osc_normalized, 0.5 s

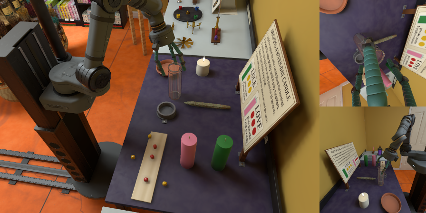R 495 196 188, 35 -18 -92, 80 57 19, 102. Base. Camera 615 -659 914, -15 64 -76, 98 18 -5

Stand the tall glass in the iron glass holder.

[0.013, -0.002, -0.032, 0.006, 0.001, 0.000, -0.59, 0.000, 0.000, 0.000]
